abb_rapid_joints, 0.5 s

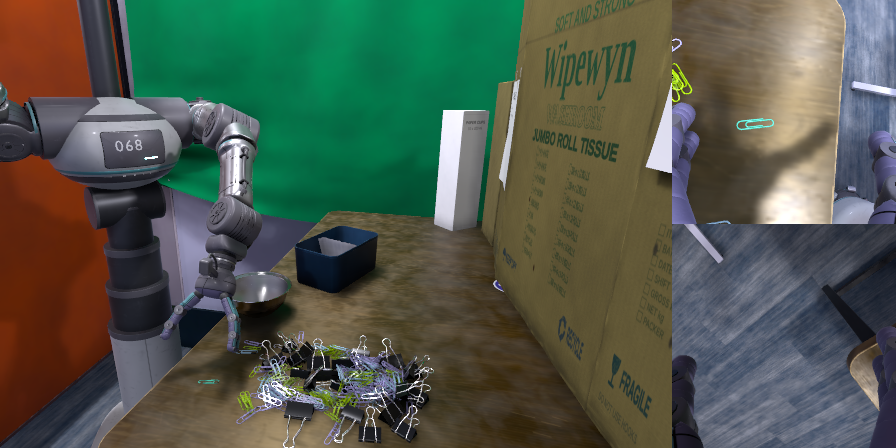R joints 149 19 -11 85 -12 -61 -103, 358 -319 229, 0 0 -100, 0 100 0, 83, tips 0 -50 96, 8 49 97, -8 49 97. L joints 94 -11 27 47 15 -21 32, 481 -61 55, 36 -56 -75, -79 -61 8, 83, tips 0 48 96, 8 -47 97, -8 -47 97. Torso joints 273. Camera 948 -249 361, -70 65 -30, 68 73 1
T_ROB_R: MoveAbsJ [148.9,18.8,-10.6,84.6,-11.6,-61.4,-103.4], vmax, fine, tool0;
T_ROB_R: g_MoveTo 83.2;
T_ROB_R: Set_thumb [0.0,-49.8,96.1];
T_ROB_R: Set_index [7.6,49.0,96.9];
T_ROB_R: Set_middle [-7.6,49.0,96.9];
T_ROB_L: MoveAbsJ [94.4,-10.6,26.6,46.6,15.5,-20.6,32.2], vmax, fine, tool0;
T_ROB_L: g_MoveTo 83.2;
T_ROB_L: Set_thumb [0.0,48.0,96.2];
T_ROB_L: Set_index [7.6,-47.2,96.6];
T_ROB_L: Set_middle [-7.6,-47.3,96.9];
Set_torso [272.8];

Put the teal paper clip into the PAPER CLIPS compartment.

T_ROB_L: MoveAbsJ [88.7,-14.7,25.6,35.2,15.8,-23.7,34.6], vmax, fine, tool0;
T_ROB_L: Set_thumb [0.0,48.2,95.6];
T_ROB_L: Set_index [7.6,-46.6,96.5];
T_ROB_L: Set_middle [-7.6,-47.4,96.9];
